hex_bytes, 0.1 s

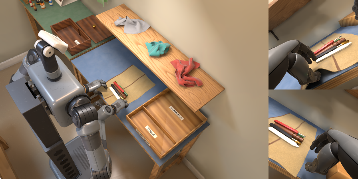R -33 1361 797, 8 95 30, 74 -26 63, 38, tips 17 19 123, 26 74 125, 6 74 124, -15 75 121. L -156 1388 947, 45 86 24, -65 50 -57, 33, tips 17 -22 123, 26 -72 125, 6 -72 125, -15 -72 121. Base. Camera 2259, 4 82 57, 100 -5 0

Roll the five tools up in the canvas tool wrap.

80080080080080080099D8008008008008008008008008008008008007C67FB7F9800800800A74800800800800800800800800800800800800800800800
